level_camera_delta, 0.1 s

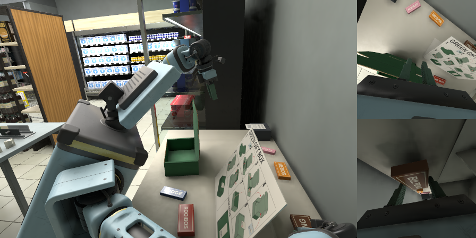R 350 556 420, 17 72 68, -98 5 20, 57. L 140 223 854, 25 97 4, 16 0 -99, 25. Base. Camera 604, -3 35 94, 100 7 0

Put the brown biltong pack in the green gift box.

R496454501500500500490 L500500500
